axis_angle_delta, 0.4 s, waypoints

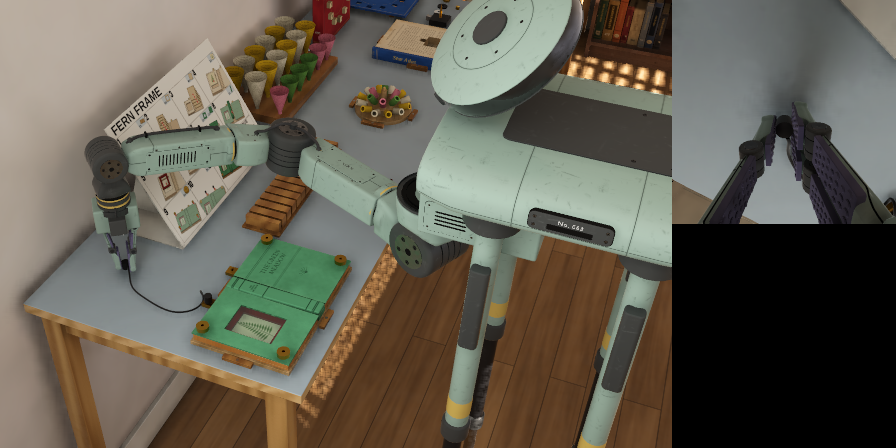R 823 116 36, 0 1 -100, -78 -62 0, 13. Base. Camera -61 1188 1220, 28 -72 -63, -93 -38 1

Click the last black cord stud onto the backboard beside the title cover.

position: -1.1 0.1 5.4; rotation: 0.00 0.00 -1.00 28.4; gripper: 0.8
base: 0.0 0.0 0.0
